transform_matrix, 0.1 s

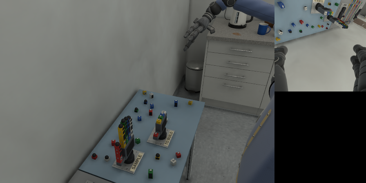R 612 -462 422, 31 75 -58, -30 66 69, 152, tips 0 -92 177, 15 90 178, -15 90 178. Base. Camera 176 768 941, 45 -70 -55, -85 -52 -4
matrix: -0.901 -0.299 0.315 0.612 0.041 0.662 0.748 -0.462 -0.432 0.687 -0.584 0.422; gripper: 0.152; thumb: 0.000 -0.092 0.177; index: 0.015 0.090 0.178; middle: -0.015 0.090 0.178
base: 0.000 0.000 0.000

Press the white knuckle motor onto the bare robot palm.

matrix: -0.881 -0.371 0.294 0.620 0.014 0.601 0.799 -0.436 -0.473 0.708 -0.524 0.427
